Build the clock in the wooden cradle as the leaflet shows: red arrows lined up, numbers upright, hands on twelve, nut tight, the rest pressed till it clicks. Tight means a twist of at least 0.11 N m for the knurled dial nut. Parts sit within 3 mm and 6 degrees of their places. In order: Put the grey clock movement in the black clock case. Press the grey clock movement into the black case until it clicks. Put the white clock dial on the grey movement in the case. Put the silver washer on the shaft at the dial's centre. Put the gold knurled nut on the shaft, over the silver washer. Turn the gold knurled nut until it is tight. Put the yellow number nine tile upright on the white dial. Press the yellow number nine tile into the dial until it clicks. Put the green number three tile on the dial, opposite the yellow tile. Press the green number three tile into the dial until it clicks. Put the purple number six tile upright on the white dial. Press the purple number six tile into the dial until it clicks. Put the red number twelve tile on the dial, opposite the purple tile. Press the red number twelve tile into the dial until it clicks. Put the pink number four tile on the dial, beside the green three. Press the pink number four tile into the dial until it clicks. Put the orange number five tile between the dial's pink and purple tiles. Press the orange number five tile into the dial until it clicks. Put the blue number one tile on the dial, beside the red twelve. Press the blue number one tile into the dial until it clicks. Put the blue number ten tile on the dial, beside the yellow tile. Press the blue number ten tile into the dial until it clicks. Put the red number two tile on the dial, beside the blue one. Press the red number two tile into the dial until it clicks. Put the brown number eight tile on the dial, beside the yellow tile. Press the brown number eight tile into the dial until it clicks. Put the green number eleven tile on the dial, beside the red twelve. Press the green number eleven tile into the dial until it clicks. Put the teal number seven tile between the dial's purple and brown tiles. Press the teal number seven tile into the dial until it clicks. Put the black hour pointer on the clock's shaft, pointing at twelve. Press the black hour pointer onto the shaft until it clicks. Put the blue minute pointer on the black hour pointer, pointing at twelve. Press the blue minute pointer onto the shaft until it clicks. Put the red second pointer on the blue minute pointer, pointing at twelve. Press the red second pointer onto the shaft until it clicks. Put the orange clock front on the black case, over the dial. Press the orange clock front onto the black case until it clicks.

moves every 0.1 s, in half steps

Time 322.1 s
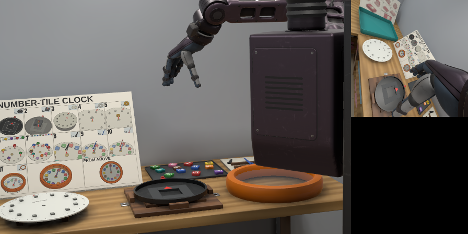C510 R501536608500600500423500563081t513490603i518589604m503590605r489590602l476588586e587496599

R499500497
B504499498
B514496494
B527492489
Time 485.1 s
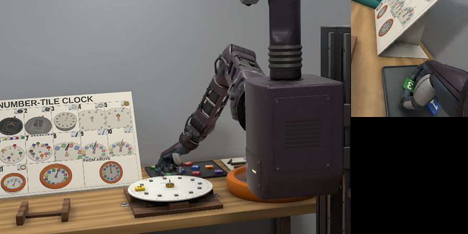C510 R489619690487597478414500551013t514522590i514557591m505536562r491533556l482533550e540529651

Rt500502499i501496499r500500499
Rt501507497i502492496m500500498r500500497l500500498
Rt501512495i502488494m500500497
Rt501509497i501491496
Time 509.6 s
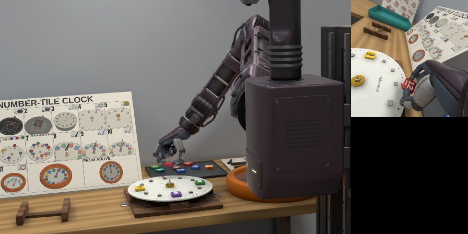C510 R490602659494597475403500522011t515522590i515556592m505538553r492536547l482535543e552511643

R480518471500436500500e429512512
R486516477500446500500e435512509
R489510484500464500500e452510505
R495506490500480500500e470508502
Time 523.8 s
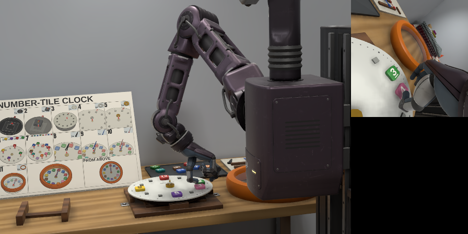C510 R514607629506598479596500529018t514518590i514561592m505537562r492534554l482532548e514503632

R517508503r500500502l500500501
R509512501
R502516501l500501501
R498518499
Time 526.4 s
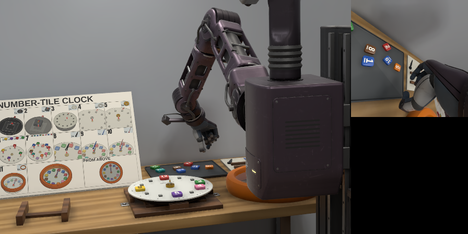C510 R519600693524597492532500595018t514518591i514561592m505537562r492534556l482533550e529505640

R502544587501454498500
R502554568503458499500
R501546543502470501500
R500532523502480501500
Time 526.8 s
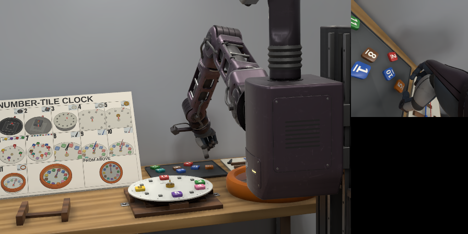C510 R520609708526596498506500600018t514518591i514561592m505537562r492534556l482533550e531516646

R499516509
hold
hold
R499500497500500500500
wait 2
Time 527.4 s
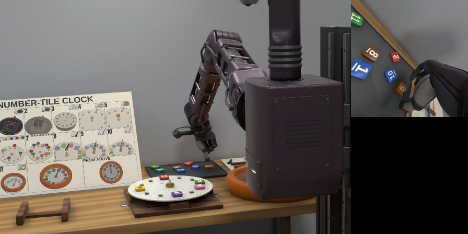C510 R520612710526597500500500600018t514518591i514561592m505537562r492534556l482533550e531518647

R499508497
R502520497500498500500
R504530498
R504532498
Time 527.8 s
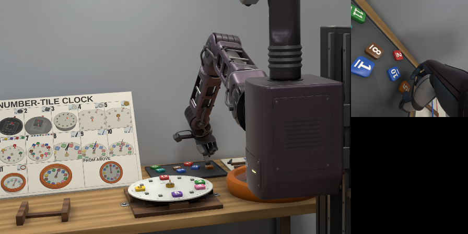C510 R520614710526597500499500600018t514518591i514561592m505537562r492534556l482533550e530521648

R502526497
R501514498500500500500
R501506498
hold
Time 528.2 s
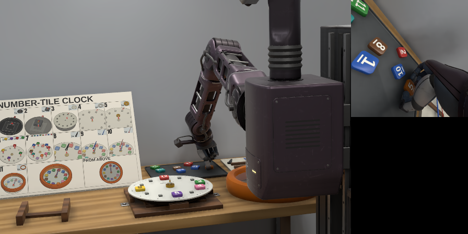C510 R521619710526597500499500600018t514518591i514560591m505537562r492534556l482533550e530524648

R499504497
hold
hold
Rt501504500i501496501
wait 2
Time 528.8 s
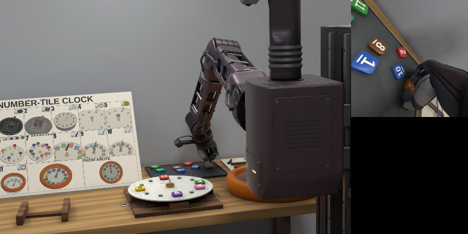C510 R521619710526597501499500600015t514520591i514558591m505537562r492534556l482533550e530524648

Rt500503500i500496501
Ri500496501
Rt500500499i500498499
R500504496t500505497i501494497m500500498r500500498l500500498
Rt501511496i502489495m500500497
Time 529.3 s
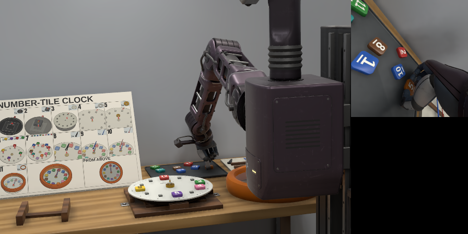C510 R521619710526597501499500600012t514521590i514556591m505537562r492534556l482533550e530524648

R500494496t501512496i502489496r500500497l501500498
R500478493500504500500t502513496i502488496m500500497l501501498
R496452483500512500500t502511496i502489496r500500498
R494426465500526500500t501507498i501493498m500500497r500500498l500500498
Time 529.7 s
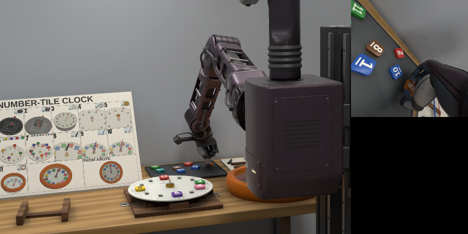C510 R521615709526597499503500600011t514522591i515555591m506537558r492534552l483534547e530520647

R488418443500538500500i501494498r500500498l500500498
R486426418500548500500m500500497r500500498
R481448398498550499500t500508497i501492497r500500498l500501498
R479472387498550499500t500509496i501491496m500500498r500500498
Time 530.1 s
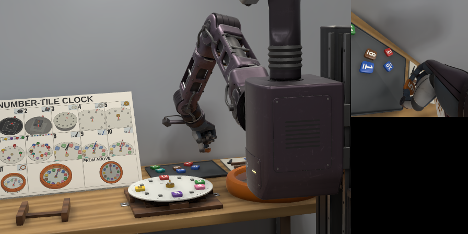C510 R518601696524597493528500596011t514522591i515555591m506537555r492534550l482534545e529506640

R477490382498548499500t501511495i502490495m500501498r500501498
R478498380498548499500t501512495i502488495l500501499e469482478
R479500378498548499500t501513494i502487493r500501499
R479500378500546500500r500501499
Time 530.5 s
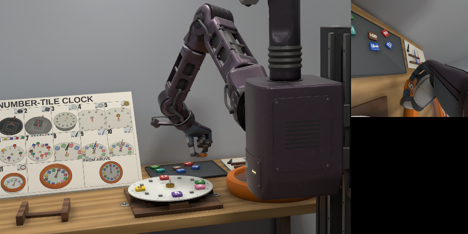C510 R513599669520597484562500579012t514522591i514555592m506538553r492535548l482535543e523501635

R478500380500546500500
R478500380498548499500
R478502380497548501500
R479504378497548501500e472502492
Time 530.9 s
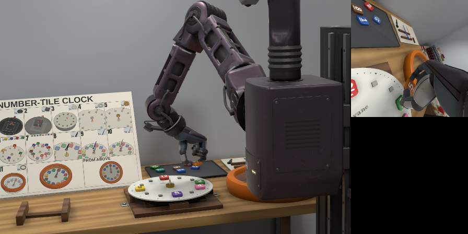C510 R509599645514597479584500555012t514522591i514555591m506538553r492535548l482535543e518500632

R481510384498546499500
R482522394498544499500
R483530414499538502500
R491526443499526502500
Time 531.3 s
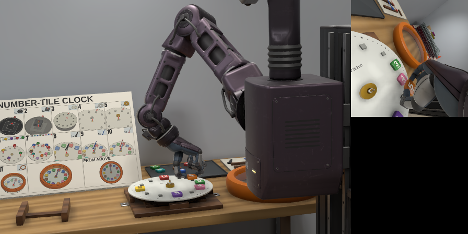C510 R505603624508597476596499528012t514522591i514555591m506538553r492535548l482535543e511503632

R494518468499514502500
Rt501511495i502489495r499501499
R499502494t500507497i501493497
R501500498498502499500t500505498i501494498
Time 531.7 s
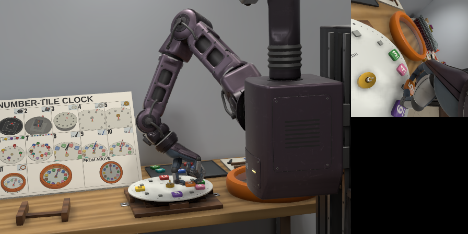C510 R504605620506597475598500522012t514522591i514555591m506538553r491536547l482535543e510505632

hold
R501500498500500500500
Ri501494497
hold
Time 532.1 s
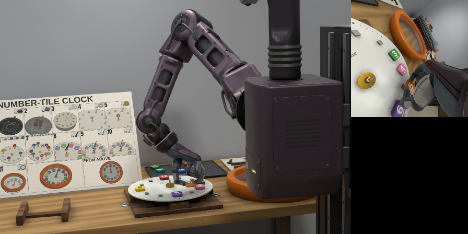C510 R504606620506597475598500521012t514522591i514555592m506538553r491536547l482535543e510505632

R501500498
R503512499503496499500
R504524498504492498500
R504524498
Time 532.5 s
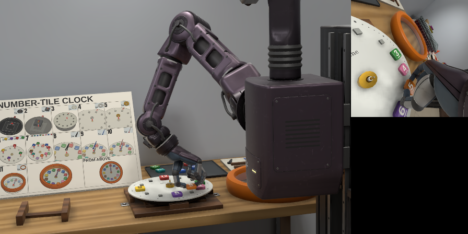C510 R505608620507597476597499524012t514522591i514556591m506538553r491536547l482535543e508507632

R501516498
hold
R501502498t500506498i501493497
Rt501507497i502492496
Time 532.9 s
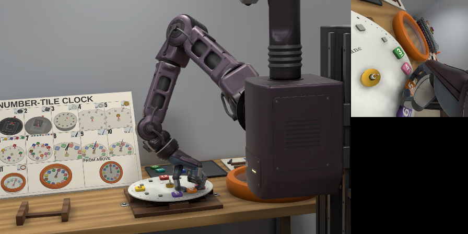C510 R505610620507597476597499525012t514522591i514556591m506538553r491536547l482535543e506508633

Rt501509497i502490496
Rt501510496i502489495
Rt501505498i501494498
Rt499500500i499500500
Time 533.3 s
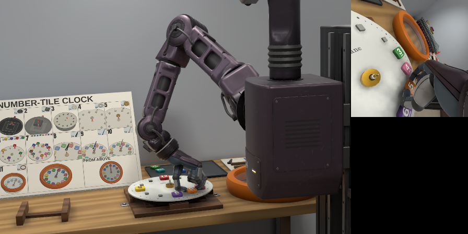C510 R505610620507597476597499525012t514522590i515556591m506538553r491536547l482535543e507508633

Rt500498500i500502500
Rt499495501i499504500
hold
R499502497t500496501
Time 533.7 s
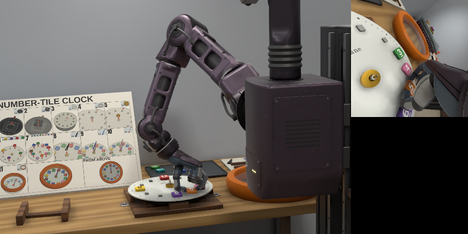C510 R505610620507597476597499525016t513520590i514559592m506538553r491536547l482535543e507508633

Rt500497500
Rt500497500
R499494497
R499480497500500500500t500496501
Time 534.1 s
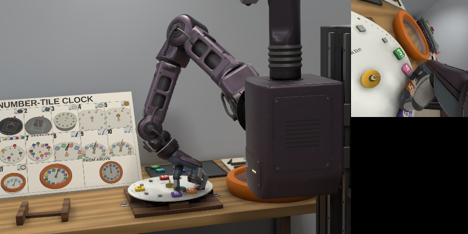C510 R505610620507597476597499525018t513518590i514560592m506538553r491536547l482535543e507508633

R507476497t500498501i500501500m500500501r500499501l500500501
R520484498t501501500m500499505l500500502
R527496498m500498506r500498505l500498504e508488495
R524504499m500499506r500499504l501497504
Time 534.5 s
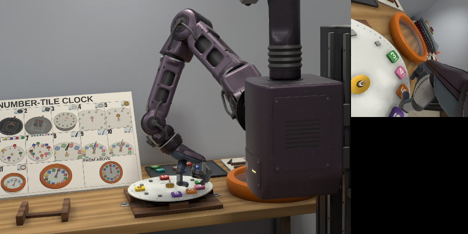C510 R507606620507597476597499525019t513517591i514561592m506537556r491535548l481535544e509505632

R517510499m500500505l501499504
R508512498r500500502l501500503
R504516498
R501518498r500500502
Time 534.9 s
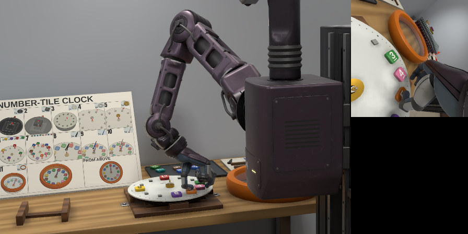C510 R510609620507597476597499525018t514518590i514561592m506537562r491534553l482533549e509506632

R501518498
R501516498500500500500t501499502r500500502
Rt501498504
Rt502497504
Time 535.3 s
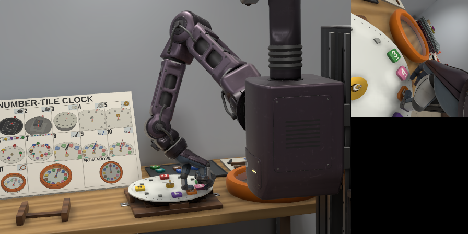C510 R510610620506597477597500525016t512520587i514561592m506537562r491534555l482533550e509506633

R504512498t502497505
R504510498t503496505
R504496498t503496506
R503478502
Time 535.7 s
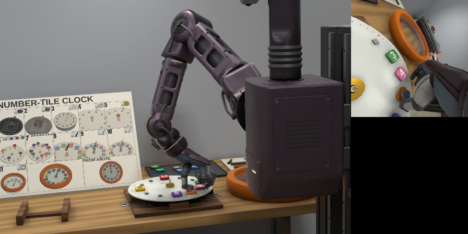C510 R510609620506597476597500525017t513519590i514561592m506537562r491534555l482533550e509506632

R497460524506498499500t503496504
R492448550511496502500t501499500
R489458581515496502500t499502498
R487474603518496504500
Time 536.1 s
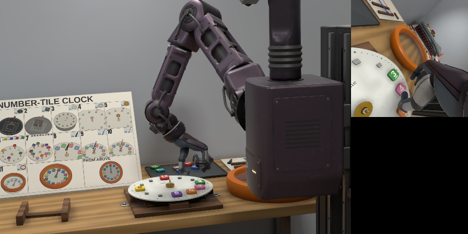C510 R509600633505599484596500527019t515517592i514561592m506537562r491534555l482533550e515499630

R484488615520494506500t499502498m500500501e503500502
R484496615520494506500t499501499
R484500615520494506500
R484500615520494506500
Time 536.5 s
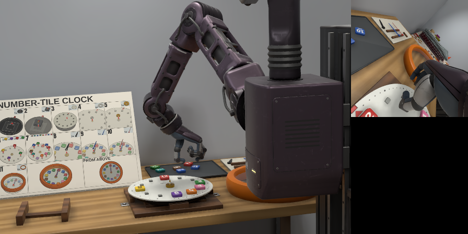C510 R505599657501600497595500531018t514518591i514561592m505537563r491534555l482533550e516500632

R485500618522494507500
R484502615522494507500
R484508615524494508500
R485520614524494508500
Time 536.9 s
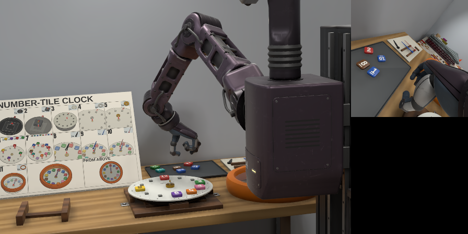C510 R502600679497600509594500534018t514518591i514561592m505537563r491534555l482533550e516507637

R487542600521494508500
R489560585521494508500
R492558558516496508500
R496542533511496505500
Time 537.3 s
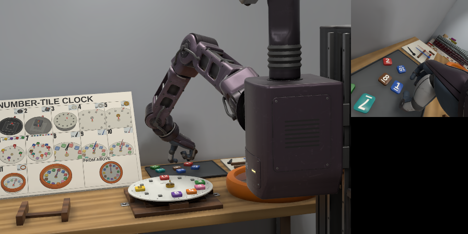C510 R500610697492597522593500537018t514518591i514561592m505537563r491534555l482533550e514520643

R500522512
hold
hold
hold
R496506507e494514501
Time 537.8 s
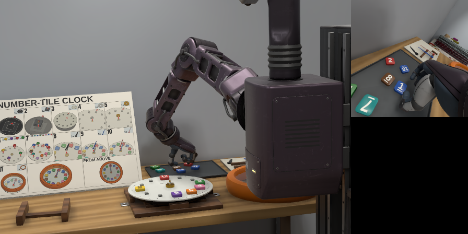C510 R500612699491597524593500538018t514518591i514561592m505537563r491534555l482533550e514523644

R494514513
R494526513502502501500
R497530508
R500526504
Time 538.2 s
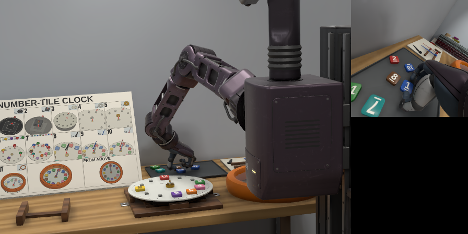C510 R498617702491597524593500537018t514518591i514561592m505537563r491534555l482533550e513529645

R500516500
hold
hold
hold
Rt500504500i500495500
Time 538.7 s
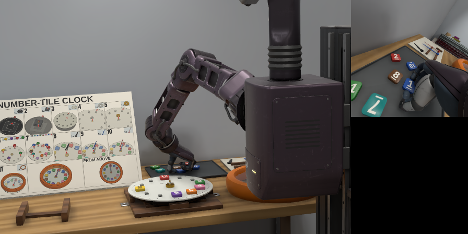C510 R498619702490596525593500537018t514518590i514561591m505537563r491534555l482533550e513531645

hold
hold
R501502498t500503500i500495500
Rt500501499i500497499m500500499
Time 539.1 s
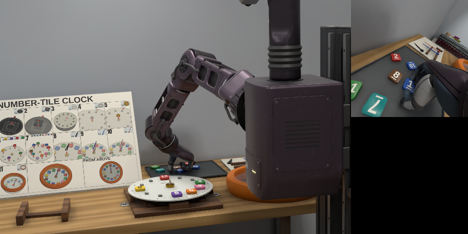C510 R498619702490596525593500537012t514521590i514556592m506537563r491534555l482533550e513531645

Rt500506498i501493497m500500497r500500498l500500499
Rt501511496i502489495l500500498
Rt501512496i502489495m500500497r500500498
R502498497t501513495i502487494m500500497r500500498l501500498
R500488496500496500500t501513495r500500498l501501498
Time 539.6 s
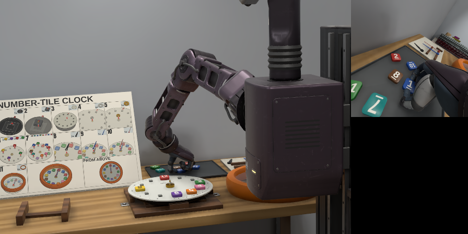C510 R498619702490596524593500537011t515522590i514555591m506537559r491534553l482533548e513531645

R500472493500492500500m500500497r500500498
R499450483500476500500t501509497i502490496r500500498l500500498
R500436469500460500500t500505498i501493497m500500497r500500498l500500498
R502430456500446500500t500506498r500500498
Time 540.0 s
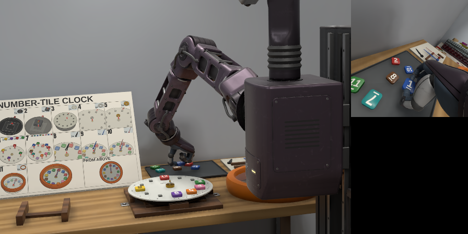C510 R498611699486596522586500552011t515522590i514555592m506537555r492534550l482534545e513519642

R501432446500438500500t500508497i502491496m500500498r500501498l500500498
R499448433501434498500t500509497i502490496m500501498r500501498l500501498
R501466420499434497500t500510496i502489495e522434462
R501486408497434498500t501512495i502487494r500501499
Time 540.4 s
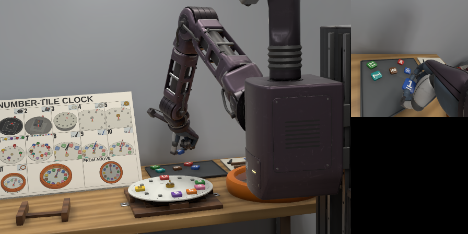C510 R498600688479596516558499581011t514522591i515555592m506537553r492535548l482534543e515500631

R500498403498434499500t501513494i502486493
R497506404500432500500r500501499e590494521
R494512404500432500500e600514532
R494522416500438500500e591532539
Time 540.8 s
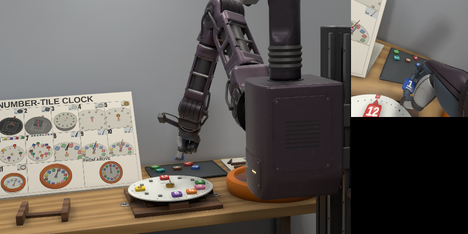C510 R497600666475597503509500600012t514522591i514555592m506538553r492536547l482535543e533498635

R494526430500446500500e574542537
R495524452500462500500t501511495i503488494e544536528
R498518470500476500500t500507497i501492496e524524518
R498510485t500505498i501493497
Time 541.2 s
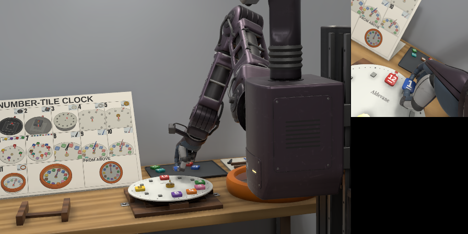C510 R497605655475597495480499598012t514522590i515555592m506538553r492536547l482535543e544505640

R499502494500496500500
hold
hold
hold
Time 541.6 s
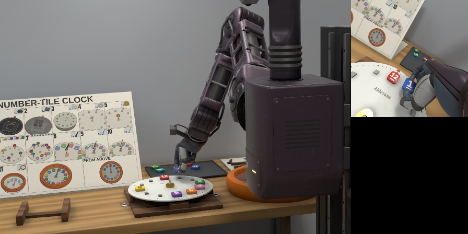C510 R497605654475597495478499598012t514522591i514555592m506538553r492536547l482535543e544505641

R503514499499502502500e519524514
R504526498498502503500e536548525
R502526497e533548523
R499518497e517532515
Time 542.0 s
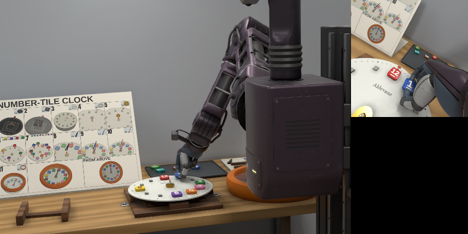C510 R497609654473596494479500598012t514522591i514555592m506538553r492536547l482535543e549512644

R498508496
hold
hold
hold
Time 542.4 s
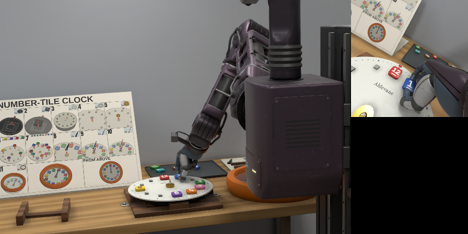C510 R497610654473596494479500598012t514522590i514555592m506538553r492536547l482535543e550514645

Rt500504498i501495498
Rt500501499i500498499
Rt500499500i500501500
Rt500496500i500503500
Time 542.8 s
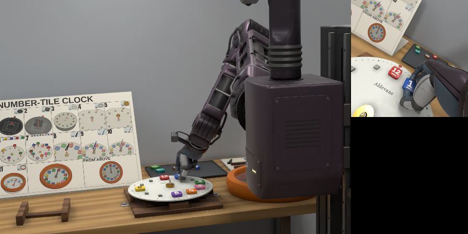C510 R497610654473596494479500598013t514522590i514557592m506538553r492536547l482535543e550514645

Rt499495500i499504500
hold
Rt500499500m500499503r500499502l500500501
Ri500501500m500499506r500498505l500498505
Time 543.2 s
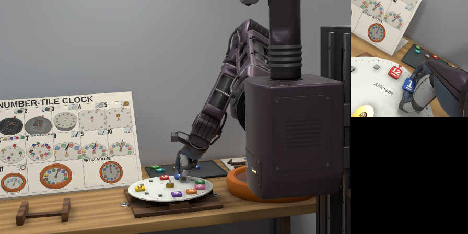C510 R497610654473596494479500598019t514518590i514560592m506537554r492535548l482535543e550514645

R501498498m500499507r500500504l500499504
R501486498m500500505r500499503l501498503
R500474500499500502500m500500504r500500502l501499502
R496476510l501499502e516486489
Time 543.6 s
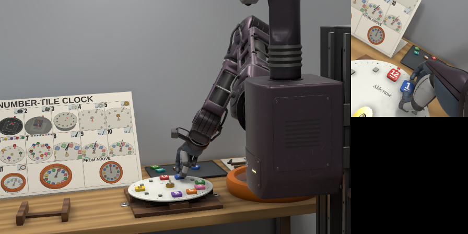C510 R497607654473596494479500598018t514518590i514561592m506537561r492534552l482532548e551511644

R494490520r500500502l500500502e518502497
R492502524e510512504
R494508520r500500502l500500501
R496510510l500500501
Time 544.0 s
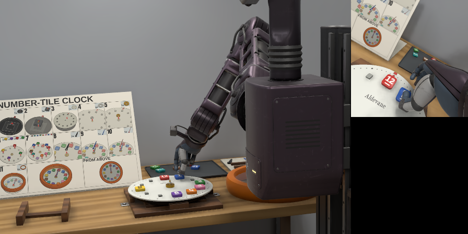C510 R496608659473596493479501598018t514518590i514561592m506537562r492534554l482532549e553512644

R496512502
R498516499r500500501
R499520497
R498518499t499499501
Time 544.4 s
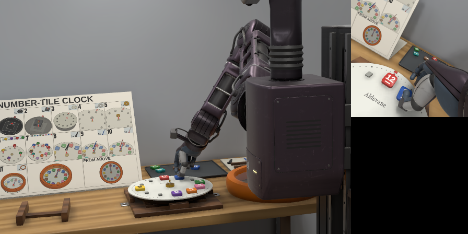C510 R496609659472596493479501598017t515519588i514561592m506537562r492534555l482532550e553514645

R497516501
R497514501t498498503
Rt497498503
Rt497498504
R497506501t496498504
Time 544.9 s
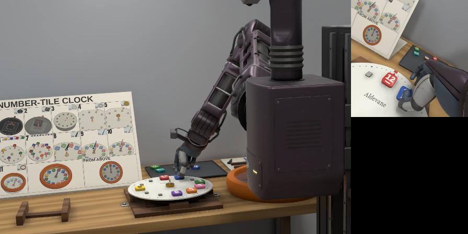C510 R496609659472596493479501598017t515519588i514561592m506537562r492534555l482532550e553514645

R497492501
R500476507502496497500t496497505e514482490
R504460519502488497500e531474481
R511454542503476495500t501500500e541472476
